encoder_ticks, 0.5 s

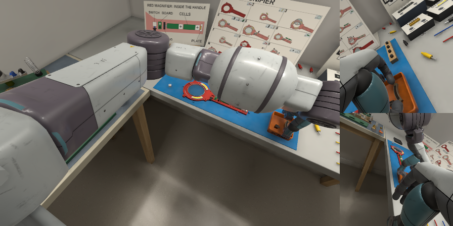R joints 60 91 -43 116 128 -50 -60, 541 -378 68, 1 19 -98, 39 90 18, 38, tips 21 29 153, 30 87 155, 6 87 154. L joints 104 12 -89 105 39 -92 89, 665 -195 24, 1 0 -100, -100 4 -1, 25, tips 24 -27 133, 25 -89 135, 9 -56 78. Torso joints 420. Base. Camera 208 34 500, 53 27 -80, 46 -89 0
2727,3079,1554,3365,3506,1482,1369,38,21,29,153,30,87,155,6,87,154,3235,2182,1036,3243,2487,1004,3062,25,24,-27,133,25,-89,135,9,-56,78,420,0,0,2048

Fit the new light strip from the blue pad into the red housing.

2727,3079,1553,3365,3506,1482,1368,38,22,29,154,30,88,155,6,87,154,3235,2182,1036,3243,2487,1004,3062,29,24,-24,133,25,-92,135,9,-55,87,420,0,0,2048
